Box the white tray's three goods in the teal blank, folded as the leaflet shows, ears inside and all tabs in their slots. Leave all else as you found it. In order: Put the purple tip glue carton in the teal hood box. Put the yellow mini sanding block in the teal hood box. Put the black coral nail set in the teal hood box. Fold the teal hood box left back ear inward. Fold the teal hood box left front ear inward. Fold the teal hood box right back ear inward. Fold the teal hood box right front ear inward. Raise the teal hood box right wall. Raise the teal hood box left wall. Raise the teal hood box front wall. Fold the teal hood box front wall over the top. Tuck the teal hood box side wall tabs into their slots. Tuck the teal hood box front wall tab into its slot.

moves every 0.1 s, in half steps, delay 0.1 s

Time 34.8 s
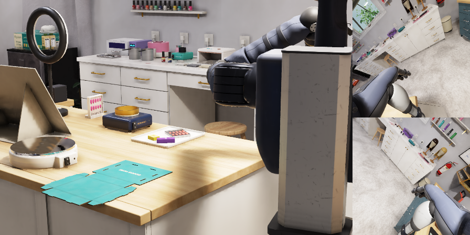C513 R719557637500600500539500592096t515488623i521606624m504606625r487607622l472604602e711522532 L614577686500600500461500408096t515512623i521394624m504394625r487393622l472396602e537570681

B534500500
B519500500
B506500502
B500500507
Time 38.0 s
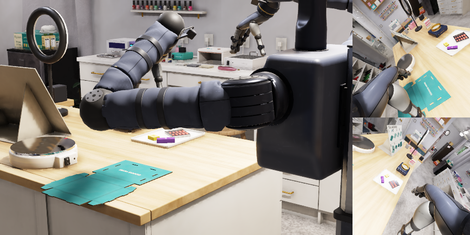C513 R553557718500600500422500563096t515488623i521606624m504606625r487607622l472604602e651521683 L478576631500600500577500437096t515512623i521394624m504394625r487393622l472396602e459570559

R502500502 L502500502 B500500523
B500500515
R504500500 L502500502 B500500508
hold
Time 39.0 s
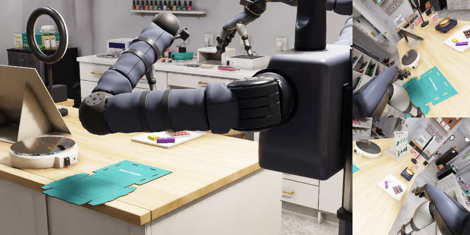C513 R548557717500600500420500560096t515488623i521606624m504606625r487607622l472604602e645522686 L476576627500600500580500440096t515513623i521393624m504393625r487393622l472396602e460570553

Lt501519489i500481487m500483489r500487492l499491494
Lt501518486i500481485m500482487r500484489l499487490
Lt502513489i500486488m500489491r500483488l498483484
Lt500506494i500493493m500492493r500490492
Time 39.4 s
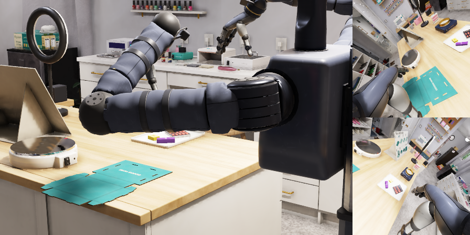C513 R548557717500600500420500560096t515488623i521606624m504606625r487607622l472604602e646522686 L476576627500600500580500440096t516534609i521373609m504374612r487376610l471382592e460570553

Lt499502497r500493494
Ll499497497
L496510500498500502500
L478546503494500506500l500499499e495494476
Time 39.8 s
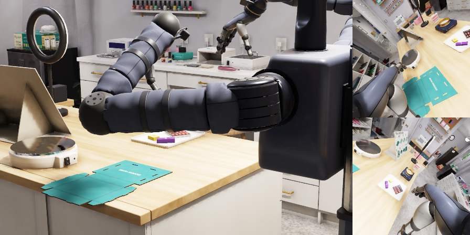C513 R548557717500600500420500560096t515488623i521606624m504606625r487607622l472604602e646522686 L476577627500600499580500440096t515536606i521370607m504370608r487369604l469376585e460570553

L460584507488500510500e491482460
L452598507486500512500e493480464
L452600507486500514500e498502484
L452600509486500514500e502522498
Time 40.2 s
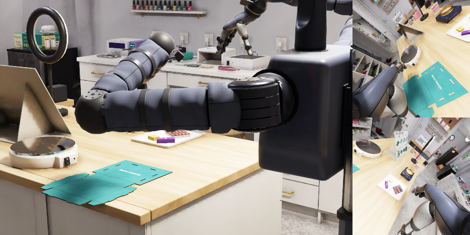C513 R548557717500600500420500560096t515488623i521606624m504606625r487607622l472604602e646522686 L467594628492599490580500440096t515536606i521370607m504370608r487369604l469375583e458568546

R500500500 L454604511486500514500
L454608511486500514500
L456610509486500512500
L468604505490500512500
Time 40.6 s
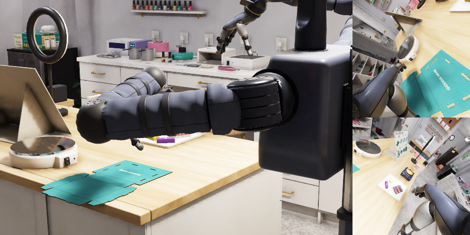C513 R548557717500600500420500560096t515488623i521606624m504606625r487607622l472604602e645521686 L455620630482596477580500440096t515536606i521370607m504370608r487369604l469375583e460577548

R500500500 L484590504492502510500e508532508
L494552502
R502500500
L502500500
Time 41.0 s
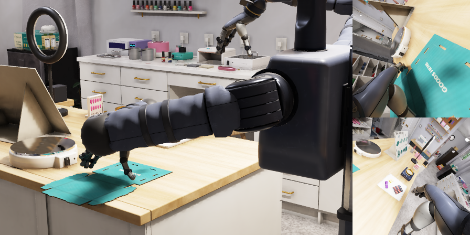C513 R548557717500600500420500560096t515488623i521606624m504606625r487607622l472604602e645522686 L453632630478594473579501439096t515536606i521370607m504370608r487369604l469375583e461581549

hold
hold
L500504500
L498510500
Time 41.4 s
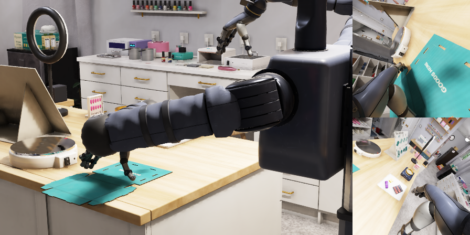C513 R548557717500600500420500560096t515488623i521606624m504606625r487607622l472604602e646522686 L453633630478594474579502439096t515536606i521370607m504370608r487369604l469375583e461581549

L498512500
L500510500
L500510500
L500510500
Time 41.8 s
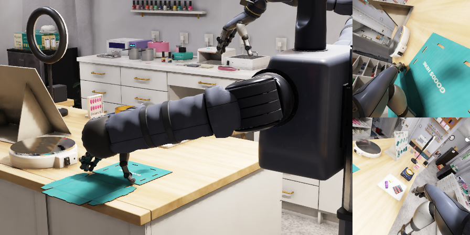C513 R548557717500600500420500560096t515488623i521606624m504606625r487607622l472604602e646522686 L453635630478594474579501439096t515536606i521370607m504370608r487369604l469375583e461582549

L502510500
L502510500
L500510498t501500501
L500500500
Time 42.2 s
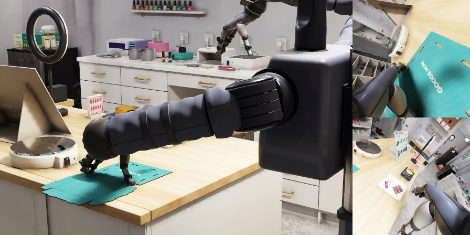C513 R548557717500600500420500560096t515488623i521606624m504606625r487607622l472604602e646522686 L453636630478594474579502439096t514537605i521370607m503370608r487369604l469375583e461583550

hold
L498500500t502499501
hold
Lt502499500
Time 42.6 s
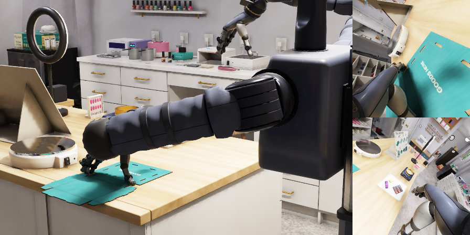C513 R548557717500600500420500560096t515488623i521606624m504606625r487607622l472604602e646522686 L453636630478594474579501439096t515537606i521370607m504370608r487369604l469375583e461583550

hold
L498502500
L498506498502500502500t502499501
L500508500
L510508512
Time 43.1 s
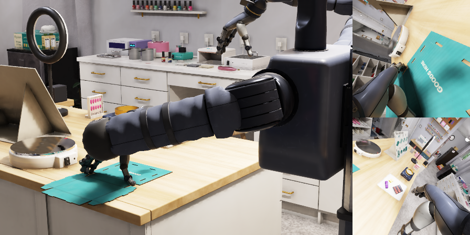C513 R548557717500600500420500560096t515488623i521606624m504606625r487607622l472604602e646522686 L453636630478594474579502439096t514537605i521370607m504370608r487369604l469375583e461583549

L521508525t502498502
L529508531500508502500
L531506529500518502500t505498503
L529506521500526502500i502501501
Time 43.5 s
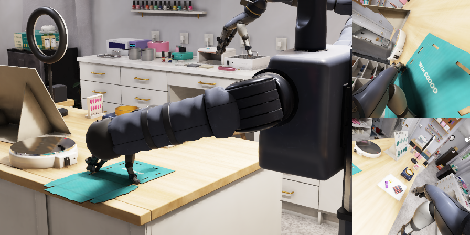C513 R548557717500600500420500560096t515488623i521606624m504606625r487607622l472604602e645522686 L458637636476594475575502434096t512537606i520370606m504369608r487369604l469375583e463584554

L526506515500530500500t507498502
L524506511502532500500t509499502
L526506509502534500500e494492484
L526508509500536500500t508499501i502501501
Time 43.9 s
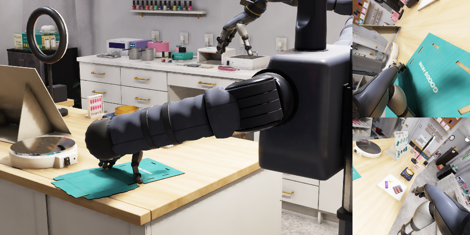C513 R548557717500600500420500560096t515488623i521606624m504606625r487607622l472604602e646522686 L462636639471594482557502418096t513536607i521370607m504370608r487369604l469375583e462583552

L528508511502538502500t508499501
L528508509502540502500
L526508509502540500500i502501501
L526508509502540500500t507498501
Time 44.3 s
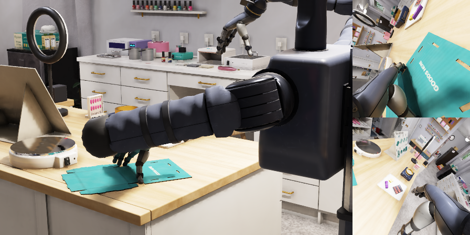C513 R548557717500600500420500560096t515488623i521606624m504606625r487607622l472604602e646522686 L468636642466594492528502404096t516537606i521370607m504370608r487369604l469375583e461581548

L526508509502540500500
L524508509502540500500i501501501
L524508509502540500500e496490488
L524508511500538500500e494484490
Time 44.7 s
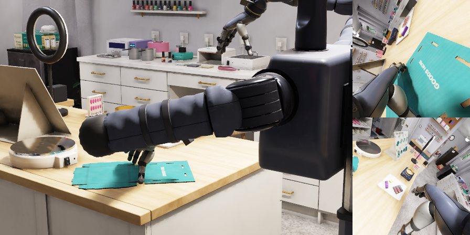C513 R548557717500600500420500560096t515488623i521606624m504606625r487607622l472604602e646522686 L473636644465594502498501400096t519538605i521370607m504370608r487369604l469375583e460579545

L522508511500538500500t502496503
L520508511502538498500t500496503
L518508511502538498500
L516508510502536500500t498496503i503502501
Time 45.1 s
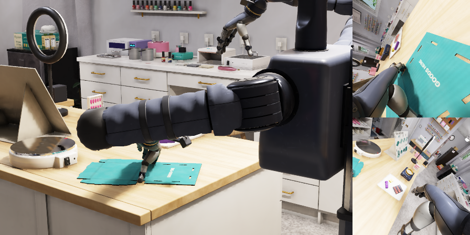C513 R548557717500600500420500560096t515488623i521606624m504606625r487607622l472604602e646522686 L477636647467594510474501403096t519538605i520370607m504370608r487369604l469375583e459575545

L516510510502534500500t497496503
L514508508500532500500t497496503
L512508508500530500500t497496503
L512508508500528498500t498496503i503502502
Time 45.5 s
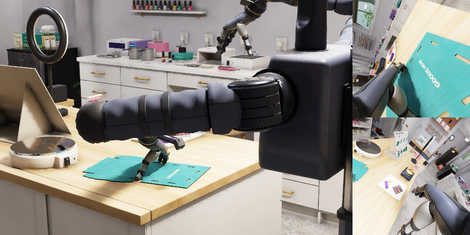C513 R548557717500600500420500560096t515488623i521606624m504606625r487607622l472604602e646522686 L480636649470594518453502412096t516537605i520370607m504369608r487369604l469375583e459572546

L512504506500524498500e500482510
L508486502500516500500
L502466500
L500452500t500501500i500499500
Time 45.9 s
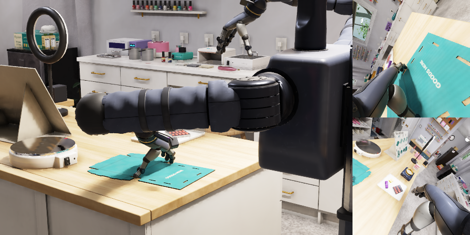C513 R548557717500600500420500560096t515488623i521606624m504606625r487607622l472604602e646521686 L482633650472594521443502418096t515534608i523372608m504370608r487369604l469375583e458568547

L500450500i498499499
L502470500t500503499i498499499
L500490500
L500500500
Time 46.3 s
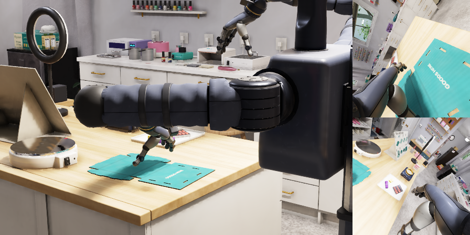C513 R548557717500600500420500560096t515488623i521606624m504606625r487607622l472604602e646521686 L482626650472594521443502418096t515536607i521371607m504370608r487369604l469375583e458564546

hold
L498494498500498498500
L486470488498484494500
L469448471496468488500
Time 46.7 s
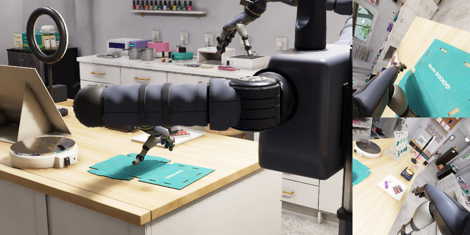C513 R548557717500600500420500560096t515488623i521606624m504606625r487607622l472604602e646521686 L481624649473594519447502415096t515537607i521371607m504370608r487369604l469375583e458563545

L444450444497460482500e496472434
L424466424497458480500e499478412
L417474415495458482500
L417476417495458482500
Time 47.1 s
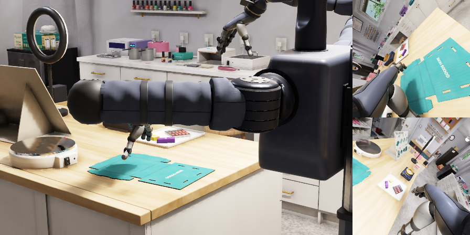C513 R548557717500600500420500560096t515488623i521606624m504606625r487607622l472604602e645522686 L466615633482598510477505403096t515537607i521371607m504370608r487369604l469375583e458559527

L420476420495456482500
L420476422495456482500
L418476421495458482500e518488433
L424480424495460482500
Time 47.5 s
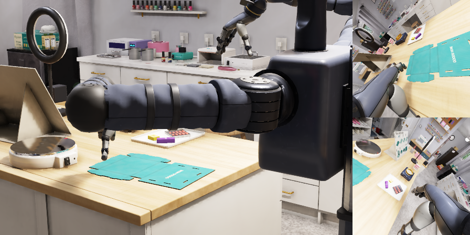C513 R548557717500600500420500560096t515488623i521606624m504606625r487607622l472604602e645522686 L449610615495600502510503401096t515537607i521371607m504370608r487369604l469375583e461557511

L453488453496476488500
L484496486498492496500
hold
hold
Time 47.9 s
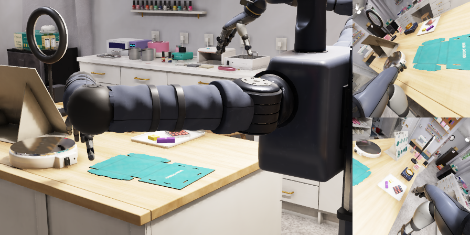C513 R548557717500600500420500560096t515488623i521606624m504606625r487607622l472604602e645522686 L443608609500600500521500402096t515537607i521371607m504370608r487369604l469375583e463557507

hold
hold
Lt500499500i499501501m500501501
Lt501495505i498506506m500515506r500509505l500501502
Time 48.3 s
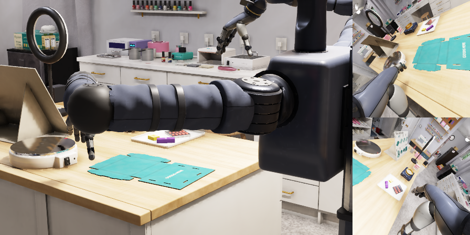C513 R548557717500600500420500560096t515488623i521606624m504606625r487607622l472604602e645522686 L443608609500600500521500402096t515537607i521371607m504370608r487369604l469375583e462557507

Lt501488510i496511510m500558502r500544511l502521517
Lt500481514i496517513m501578478r501580488l505558519
Lt499482511i496518510m502561462r502574464l509579489
Lt501488506i498513506r504540457l507559459
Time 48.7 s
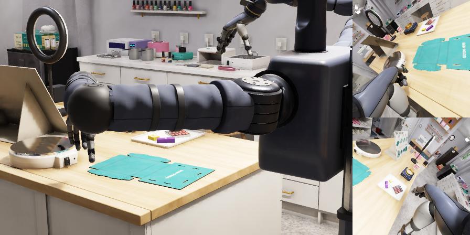C513 R548557717500600500420500560096t515488623i521606624m504606625r487607622l472604602e645522686 L443608609500600500521500402079t515516622i516391622m505453584r489455585l477451591e462557507

Lt500494502r502511475l504525463
Li500502501m501502494l501503484
Lr500500494l501500494
hold
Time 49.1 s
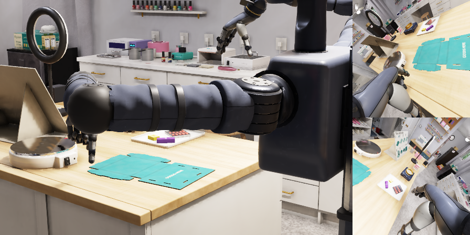C513 R548557717500600500420500560096t515488623i521606624m504606625r487607622l472604602e645522686 L443608609500600500521500402072t515513623i515394623m506456575r490460569l479461563e462557507

Lr500500498l500499497
Lr500500499l500500499
hold
R506502504498502502500
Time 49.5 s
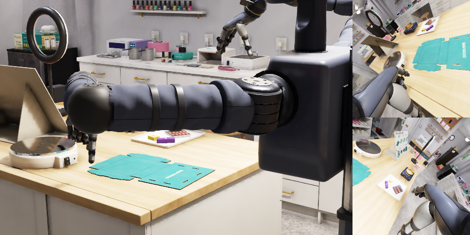C513 R548557717500600500420500560096t515488623i521606624m504606625r487607622l472604602e645522686 L443608609500600500521500402072t515512623i515394624m506456574r490460566l479461560e462557507

R512504512498508502500
R519506523496512504500
R529510531492516506500e520518503
R535516537490520508500e524524503
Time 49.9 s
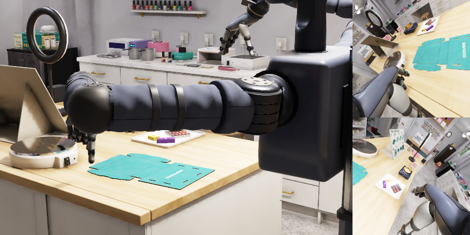C513 R552558721497600496425500566096t515488623i521606624m504606625r487607622l472604602e649525687 L443608609500600500521500402072t515512623i515394624m506456574r490460566l479461560e462557507

R541522539488524508500e526534503
R543532543486528508500e526546505
R543540545484530510500e524554507
R541550545480530509500e522560509
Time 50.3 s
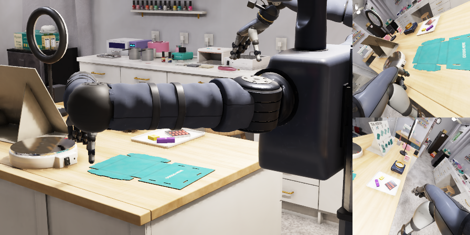C513 R561565730488598487440503580096t515488623i521606624m504606625r487607622l472604602e654535688 L443608609500600500521500402072t515512623i515394624m506456574r490460566l479461560e462557507

R535560541478530509500e518566511
R527570537476530509500e508568514
R513580530474528507500e502574516
R497588522472526507500e487578524
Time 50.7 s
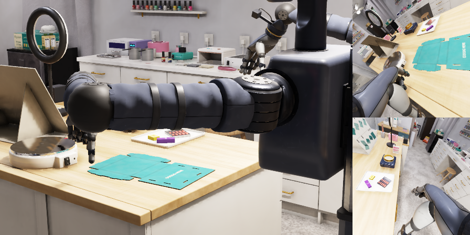C513 R566580738476593472459516590096t515488623i521606624m504606625r487607622l472604602e656551691 L444608609500600500521500402072t515512623i515394624m506456574r490460566l479461560e462556507

R480592511472524505500
R462590503474520501500e463576529
R444588494476518497500e447574532
R426580486478514495500e435562532
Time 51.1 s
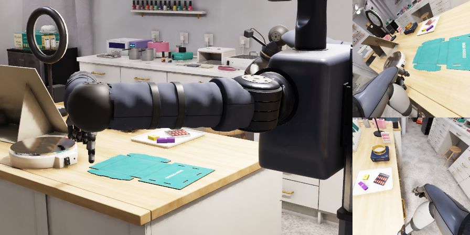C513 R556602738469585457474536590096t515488623i521606624m504606625r487607622l472604602e648567697 L444608609500600500521500402072t515512623i515394624m506456574r490460566l479461560e462556507

R415570477482510491500e425550532
R405560469486508490500e415536531
R401546465492506488500e409520529
R401532463498502486500e405508525
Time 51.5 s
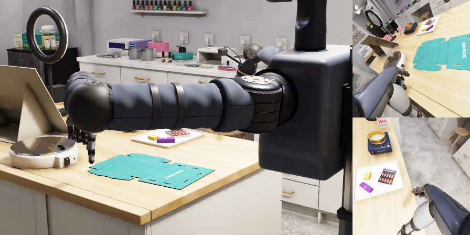C513 R538613732472582451482546587096t515488623i521606624m504606625r487607622l472604602e630576704 L443608609500600500521500402072t515512623i515394624m506456574r490460566l479461560e462557507

R403522463504502484500e401496521
R407512465511502482500e399482517 L500500498
R415502467517502483500e406472511
R425496470519500483500e410464505
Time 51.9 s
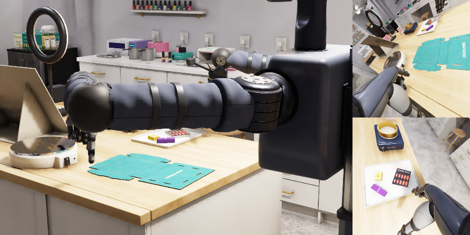C513 R516616724485590458489540591096t515488623i521606624m504606625r487607622l472604602e608572707 L443608609500600500521500402072t515512623i515394624m506456574r490460566l479461560e462557507

R435490472520500485500e420462500
R445484478524502487500e428460496
R452480487526502487500e434452494
R458474493526502489500e438452488 Le500500500
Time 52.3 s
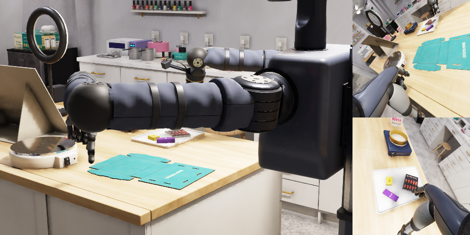C513 R505614721493596473493526596096t515488623i521606624m504606625r487607622l472604602e592563706 L443608609500600500521500402072t515512623i515394624m506456574r490460566l479461560e462557507

R466470497524504491500e446452486
R472470499524504493500e456462487
R478470503522504495500e464468487
R484476504518504497500e470466487
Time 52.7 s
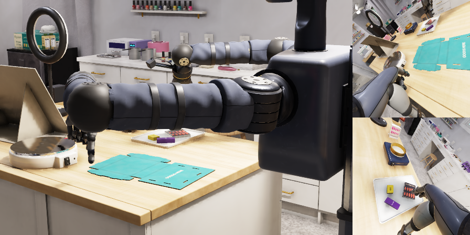C513 R499607721498600491497509600096t515488623i521606624m504606625r487607622l472604602e582554703 L443608609500600500521500402072t515512623i515394624m506456574r490460566l479461560e463556507

R488480504514502496500e480474489
R490482502512500498500e484480492
R496490502
R500496500502500500500
